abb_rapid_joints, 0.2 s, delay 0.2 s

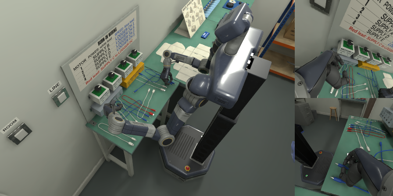R joints 44 25 -53 72 58 -103 -63, 353 -159 28, -48 -3 -87, 12 99 -10, 0, tips 18 35 106, 19 56 108, 7 43 64, -9 40 58, -21 40 52. L joints 65 38 -22 86 72 -99 26, 473 361 292, 9 -87 -48, -93 -25 26, 10, tips 17 -29 106, 18 -65 108, 6 -43 75, -10 -40 66, -21 -39 60. Torso joints 666. Base. Camera 17 817 1216, 28 -51 -81, -86 -51 2
T_ROB_R: MoveAbsJ [44.5,25.0,-53.4,71.5,57.7,-102.9,-63.4], vmax, fine, tool0;
T_ROB_R: g_MoveTo 0.0;
T_ROB_R: Set_thumb [17.6,34.9,106.3];
T_ROB_R: Set_index [18.6,56.0,107.9];
T_ROB_R: Set_middle [6.7,43.4,64.3];
T_ROB_R: Set_ring [-9.4,40.4,57.5];
T_ROB_R: Set_little [-21.3,40.3,52.1];
T_ROB_L: MoveAbsJ [64.9,37.9,-21.8,86.4,72.1,-98.9,26.0], vmax, fine, tool0;
T_ROB_L: g_MoveTo 10.5;
T_ROB_L: Set_thumb [17.1,-28.8,106.0];
T_ROB_L: Set_index [17.6,-65.4,107.6];
T_ROB_L: Set_middle [6.3,-43.2,74.6];
T_ROB_L: Set_ring [-10.0,-40.2,66.2];
T_ROB_L: Set_little [-21.3,-39.0,59.6];
Set_torso [666.1];
Set_base [0.0,0.0,0.0];

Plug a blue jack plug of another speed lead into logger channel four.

T_ROB_R: MoveAbsJ [49.4,22.4,-49.9,79.4,55.9,-99.6,-45.3], vmax, fine, tool0;
T_ROB_R: Set_thumb [18.1,40.7,103.1];
T_ROB_R: Set_index [20.0,50.2,105.2];
T_ROB_R: Set_middle [6.6,44.4,63.0];
T_ROB_R: Set_ring [-10.4,41.4,56.5];
T_ROB_R: Set_little [-21.0,40.5,51.9];
T_ROB_L: g_MoveTo 10.3;
T_ROB_L: Set_thumb [17.5,-29.1,105.4];
T_ROB_L: Set_index [16.9,-65.3,107.9];
T_ROB_L: Set_middle [6.2,-43.1,74.2];
T_ROB_L: Set_ring [-10.1,-40.6,65.8];
T_ROB_L: Set_little [-20.5,-39.0,59.7];
Set_base [0.2,0.0,0.0];
